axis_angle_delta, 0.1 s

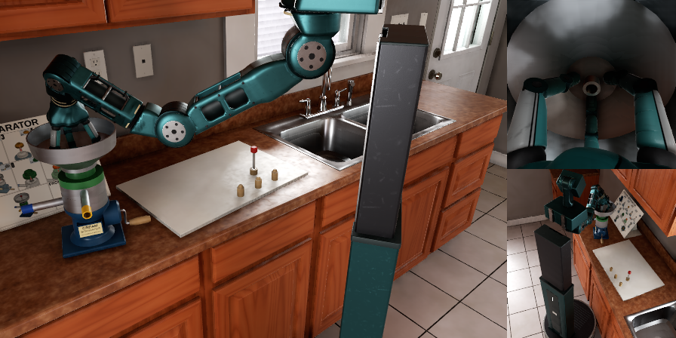R 649 134 262, 0 -3 -100, -76 65 -2, 39, tips 0 -28 152, 25 14 152, -24 14 152. Base. Camera -73 959 752, 26 -85 -46, -96 -29 1

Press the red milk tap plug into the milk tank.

position: 0.0 0.0 1.2; gripper: 4.1; thumb: 0.0 0.0 0.1; index: 0.0 0.0 0.1; middle: -0.2 0.1 0.1
base: 0.0 0.0 0.0
